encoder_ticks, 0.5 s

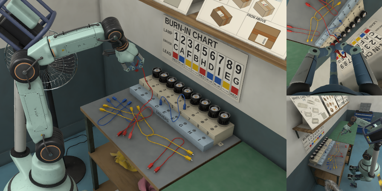R joints 22 -22 90 22 75 -35, 386 -45 422, 50 12 -86, 84 20 51, 4, tips 0 -5 144, 12 4 146, -12 4 146. Torso joints 119. Base. Camera -354 -1086 1161, 49 65 -57, 80 -60 0
2294,1801,3072,2296,2897,1655,4,0,-5,144,12,4,146,-12,4,146,119,0,0,2048

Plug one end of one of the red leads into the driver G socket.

2289,1923,3088,2323,2758,1599,6,0,7,137,-12,-6,130,11,-6,130,119,0,0,2048
